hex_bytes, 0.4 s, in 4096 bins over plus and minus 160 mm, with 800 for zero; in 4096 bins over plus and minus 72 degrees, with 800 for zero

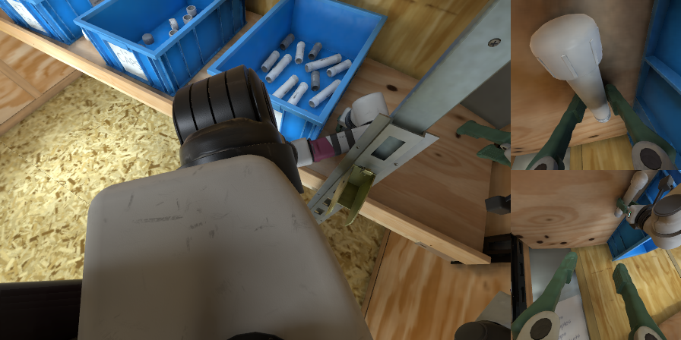R 440 345 228, 7 62 78, -77 -46 44, 60. L 307 579 425, 16 91 38, -85 -6 52, 31. Camera 600, 0 90 43, 100 0 0

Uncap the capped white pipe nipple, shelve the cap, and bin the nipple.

7FD7FE80780B804B7A6667417986BA7E681E7EFFFF
